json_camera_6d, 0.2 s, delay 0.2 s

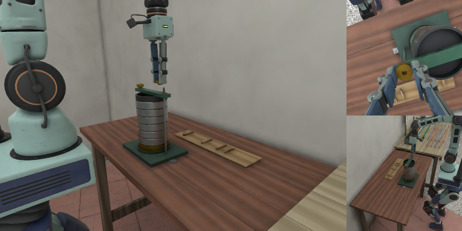R -46 -129 720, 2 96 27, -54 -22 81, 28. Base. Camera 373, -2 -96 -27
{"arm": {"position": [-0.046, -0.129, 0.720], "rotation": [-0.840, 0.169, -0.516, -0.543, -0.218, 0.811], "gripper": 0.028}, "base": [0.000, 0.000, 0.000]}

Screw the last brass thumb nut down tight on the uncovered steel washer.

{"arm": {"position": [-0.036, -0.128, 0.727], "rotation": [-0.840, 0.168, -0.516, -0.542, -0.218, 0.811], "gripper": 0.001}, "base": [0.000, 0.000, 0.000]}
